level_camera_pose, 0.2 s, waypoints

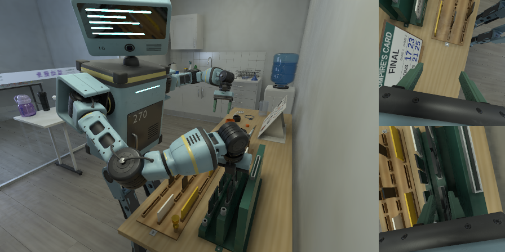R 160 435 568, 16 93 34, 89 1 -45, 28. L 192 358 1095, -16 94 -31, -89 0 45, 77. Base. Camera 632, 0 38 92, 100 1 0
R540609392516593534589501455028 L548590524484594469411500545077 B500500500

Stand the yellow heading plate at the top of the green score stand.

R539604392
